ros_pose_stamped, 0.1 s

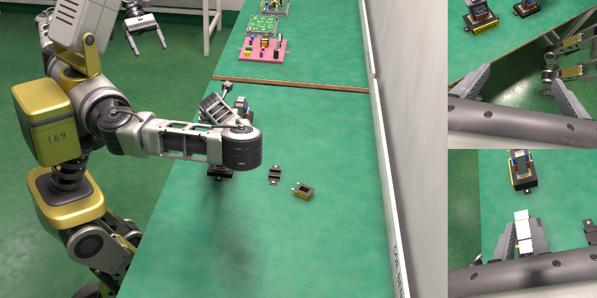R 416 -94 162, 49 51 -71, 72 -69 0, 23. L 400 355 243, 2 -72 -69, -100 -2 0, 98. Base. Camera -275 -1150 972, 45 68 -58, 84 -55 0
right_pose: {position: {x: 0.4159, y: -0.0936, z: 0.1620}, orientation: {x: -0.849, y: -0.363, z: -0.351, w: 0.152}}
right_gripper: {position: 0.0228}
left_pose: {position: {x: 0.4004, y: 0.3550, z: 0.2428}, orientation: {x: 0.657, y: -0.644, z: 0.281, w: 0.274}}
left_gripper: {position: 0.0976}
base: {forward: 0.0000, left: 0.0000, turn_left: 0.000}

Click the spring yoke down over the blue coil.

right_pose: {position: {x: 0.4159, y: -0.0937, z: 0.1512}, orientation: {x: -0.849, y: -0.363, z: -0.351, w: 0.152}}
right_gripper: {position: 0.0114}
